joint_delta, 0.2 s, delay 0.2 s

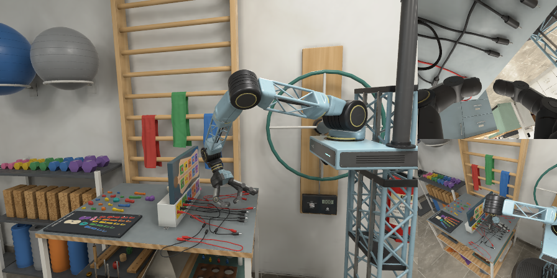R joints -28 73 -50 106 -112 -78 -75, 563 -8 888, -38 37 -85, -92 -28 29, 15, tips 0 -20 158, 30 124 157, 0 18 160, -30 125 157. Torso joints 665. Camera 542 1211 1394, 10 -98 -15, -99 -10 -4

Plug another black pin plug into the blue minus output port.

R412494505493396565327499t500500500i500500500m500500500
